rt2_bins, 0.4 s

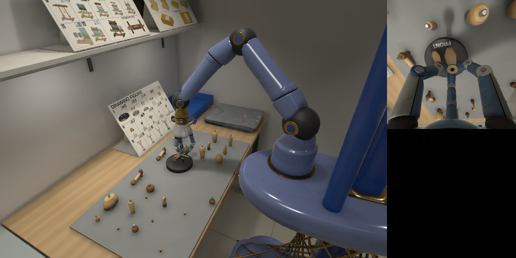R 518 -51 894, 2 -1 -100, -72 69 -2, 15, tips 0 -16 146, 16 9 146, -10 6 144. Base. Camera 111 728 1514, 36 -79 -50, -92 -40 -3

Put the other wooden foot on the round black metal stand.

0 128 134 120 130 129 134 253 129 126 129 130 130 129 123 130 130 128 128 128
